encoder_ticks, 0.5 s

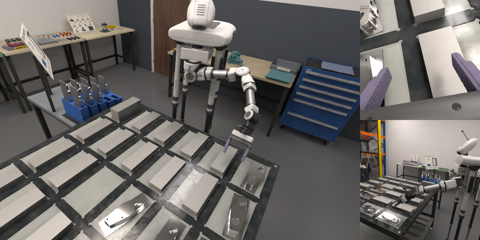R joints -88 104 109 82 38 37 50, 775 400 83, 68 -22 -70, -31 -95 0, 91. Torso joints 676. Base. Camera 1590 329 820, -78 -23 -58, -32 94 6
1051,3233,3293,2980,2483,2467,2613,91,676,0,0,2048

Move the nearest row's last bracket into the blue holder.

946,3221,3261,3013,2473,2526,2684,91,676,0,0,2048
